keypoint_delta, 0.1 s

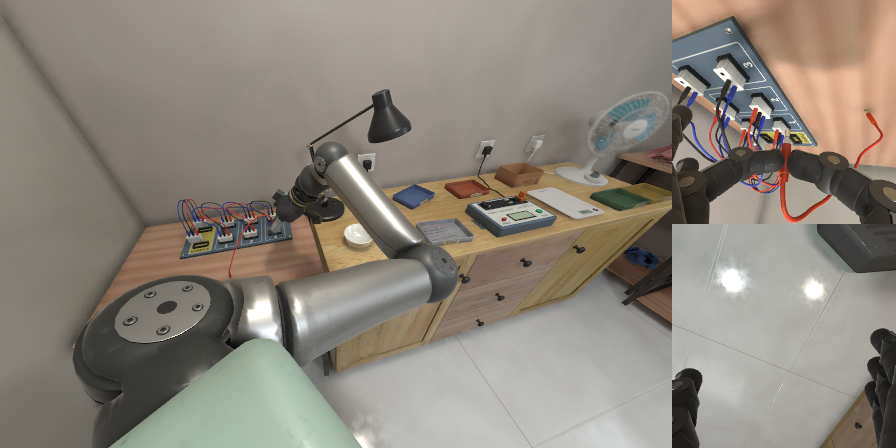R 480 558 -186, 0 100 0, -71 0 71, 126, tips 0 -75 145, 23 74 147, 0 74 147, -23 74 147. L -190 420 537, -61 75 25, -21 15 -97, 1, tips 0 12 129, 23 -77 145, 0 -7 131, -23 -77 146. Base. Head 45 38. Camera 552, 0 62 79, 100 0 0

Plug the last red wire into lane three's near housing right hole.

R500500501500499499500500499 L504520533494493507494496498t500492495i500500500m500512492r500501500 B500500500
